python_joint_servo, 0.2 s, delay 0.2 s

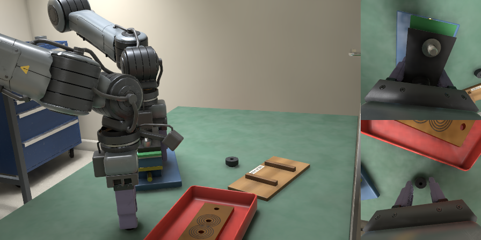R joints -30 14 1 100 -33 -66 -143, 217 -286 889, 0 0 -100, -1 -100 0, 42. L joints 5 2 -56 77 -24 -77 -11, 261 -57 900, 0 1 -100, 100 -1 0, 60. Torso joints 712. Base. Camera 258 -910 1237, 9 95 -29, 99 -11 -6
right.servo_j([-0.519, 0.236, 0.023, 1.742, -0.570, -1.155, -2.498])
right.gripper.move(0.042)
left.servo_j([0.091, 0.043, -0.981, 1.338, -0.416, -1.337, -0.200])
left.gripper.move(0.060)
torso.move(0.712)
base.move(0.000, 0.000, 0.000)

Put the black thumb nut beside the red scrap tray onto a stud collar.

right.servo_j([-0.504, 0.260, -0.015, 1.695, -0.529, -1.116, -2.503])
left.servo_j([0.090, 0.044, -0.978, 1.343, -0.417, -1.338, -0.200])
left.gripper.move(0.050)
